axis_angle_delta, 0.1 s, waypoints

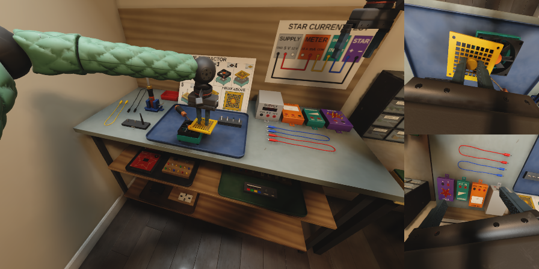R 672 -585 1147, 0 0 -100, 0 100 0, 110. L 691 -76 896, 0 -1 -100, 47 88 0, 23. Camera 146 -14 1261, 78 -8 -62, -11 -99 0

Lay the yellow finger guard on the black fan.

right position: 0.0 -0.1 -0.1
left position: 1.5 5.0 -0.2; rotation: 0.09 0.01 1.00 5.5; gripper: 1.7
